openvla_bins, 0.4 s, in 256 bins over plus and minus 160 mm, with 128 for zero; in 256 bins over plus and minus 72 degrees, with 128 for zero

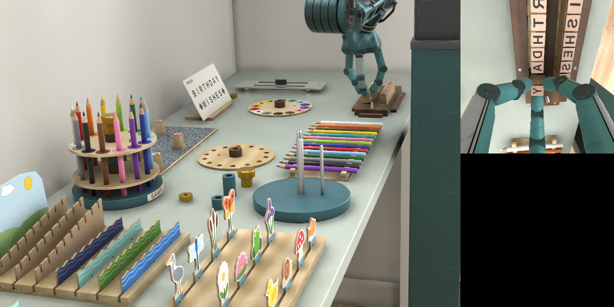R 336 -161 1903, 15 94 30, 65 14 -75, 15, tips 0 -17 153, 15 9 153, -12 7 152. Base. Camera 515, -6 -95 -31

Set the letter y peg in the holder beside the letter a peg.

131 128 134 129 129 129 0 129 128 127 128 127 128 128 128 128 128 128 128
